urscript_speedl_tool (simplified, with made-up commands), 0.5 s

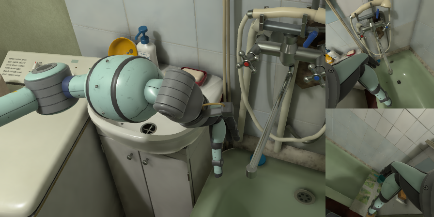R -354 516 89, 0 100 0, 89 0 -45, 96, tips 15 -12 123, 21 106 124, 4 106 125, -13 107 122. L 49 647 541, 17 95 -27, -35 -20 -91, 96, tips 15 12 123, 21 -105 124, 4 -106 125, -13 -107 122. Camera 1740, -8 69 72, 99 12 0

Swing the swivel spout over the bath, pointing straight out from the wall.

right: speedl(in_tool([0.000, 0.000, 0.000, 0.00, 0.00, 0.00]), a=5)
right: rq_move(0)
right: set_thumb([0.000, 0.000, 0.000])
right: set_index([0.000, 0.000, 0.000])
right: set_middle([0.000, 0.000, 0.000])
right: set_ring([0.000, 0.000, 0.000])
left: speedl(in_tool([-0.011, 0.091, -0.043, 0.00, 0.00, 0.00]), a=5)
left: rq_move(0)
left: set_thumb([0.000, 0.000, 0.000])
left: set_index([0.000, -0.002, -0.001])
left: set_middle([0.000, 0.000, 0.000])
left: set_ring([0.000, 0.000, 0.000])
